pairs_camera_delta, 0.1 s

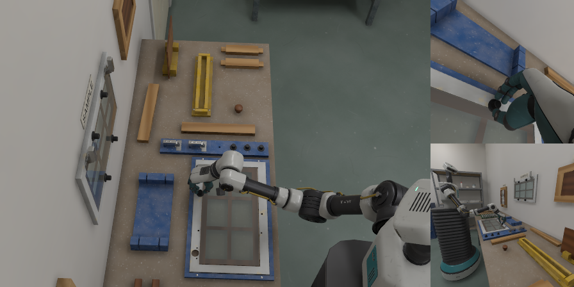R -55 171 1844, -3 57 82, -98 -17 9, 16, tips 15 29 124, 24 60 125, 6 60 125, -10 43 56, -22 42 51. Base. Camera 1657, 3 -57 -82

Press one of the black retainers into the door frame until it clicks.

position x=+9 y=-21 z=-8 grip=+12 thumb thumb_x=+0 thumb_y=-4 thumb_z=+0 index index_x=+0 index_y=+9 index_z=+0 middle middle_x=+0 middle_y=+9 middle_z=+0 ring ring_x=+0 ring_y=-2 ring_z=+5 little little_x=+1 little_y=-2 little_z=+5 | base forward=+0 left=+0 turn_left=+0.0
